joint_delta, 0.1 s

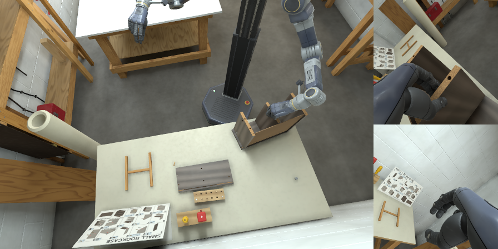R joints -83 -54 124 112 79 -64 -24, 458 -410 1333, 52 0 -85, 82 27 50, 30, tips 15 24 124, 23 69 125, 6 69 126, -10 40 66, -21 39 59. L joints 79 38 -67 80 71 -87 -77, 427 335 1036, 0 0 -100, -42 91 0, 7, tips 22 -36 124, 23 -60 125, 6 -54 124, -10 -43 56, -22 -42 51. Torso joints 821. Base. Camera 1029 185 2031, -33 -24 -91, -43 90 -8

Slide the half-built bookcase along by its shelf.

R498499499499498501502501t500500500m500500500r500500500l500500499 L486506502474507499480493t501452468i496527487m499520487r500500500l500500500
